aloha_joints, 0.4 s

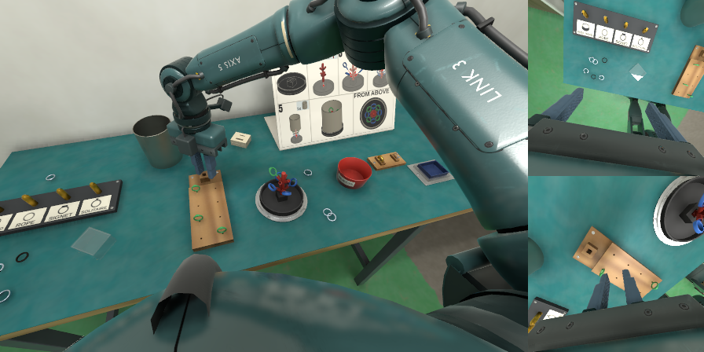R joints 108 0 -125 71 -53 67 95, 488 21 97, -9 3 -100, -63 -78 4, 24. L joints -17 118 30 105 118 -92 27, 388 378 289, 0 0 -100, 0 -100 0, 110. Torso joints 407. Base. Head -15 48. Camera 105 -20 482, 64 -17 -75, -25 -97 0
[-0.304, 2.060, 0.525, 1.827, 2.066, -1.614, 0.470, 1.00, 1.892, 0.000, -2.178, 1.247, -0.930, 1.171, 1.666, 0.22, 0.407, 0.000, 0.000, 0.000, -0.257, 0.844]

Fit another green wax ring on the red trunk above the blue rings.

[-0.304, 2.060, 0.524, 1.827, 2.066, -1.614, 0.470, 1.00, 1.899, 0.013, -2.215, 1.278, -0.842, 0.991, 2.174, 0.22, 0.407, 0.000, 0.000, 0.000, -0.257, 0.844]
